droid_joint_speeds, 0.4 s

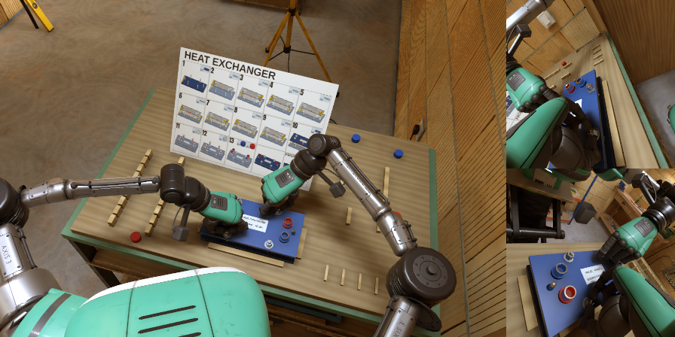R joints 99 29 -89 74 127 -87 -84, 501 -52 71, 0 0 -100, -62 78 0, 1, tips 18 36 106, 18 60 108, 7 45 63, -10 43 56, -22 41 51. L joints 107 57 -96 125 97 -51 -6, 408 53 71, 0 0 -100, -31 95 0, 1, tips 18 -36 106, 18 -59 108, 6 -44 63, -10 -42 56, -22 -42 51. Torso joints 219. Base. Camera 14 -89 907, 58 13 -81, 26 -96 4

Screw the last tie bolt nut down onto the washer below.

[0.02, 0.01, 0.01, 0.02, 0.00, 0.00, 0.02, 1.00, 0.000, 0.000, 0.000, 0.000, 0.000, 0.000, 0.000, 0.000, 0.000, 0.000, 0.000, 0.000, 0.000, 0.000, 0.000, 0.01, -0.07, 0.02, -0.15, 0.36, -0.11, -0.61, 1.00, 0.000, 0.000, 0.000, 0.000, 0.000, 0.000, 0.000, 0.000, 0.000, 0.000, 0.000, 0.000, 0.000, 0.000, 0.000, -0.006, 0.000, 0.000, 0.000]
